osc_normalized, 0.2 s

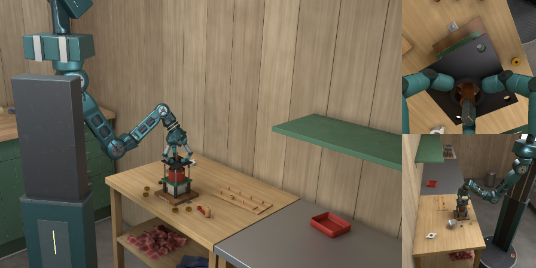R 322 -364 1026, 0 0 -100, 17 98 0, 38, tips 0 -30 137, 23 13 136, -22 13 136. Base. Camera -1406 -672 1766, 94 11 -33, 12 -99 2

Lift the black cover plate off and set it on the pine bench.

[-0.001, 0.002, 0.203, 0.000, 0.000, 0.000, 0.68, 0.000, 0.000, 0.000, 0.000, 0.000, 0.000, 0.000, 0.000, 0.000, 0.000, 0.000, 0.000]
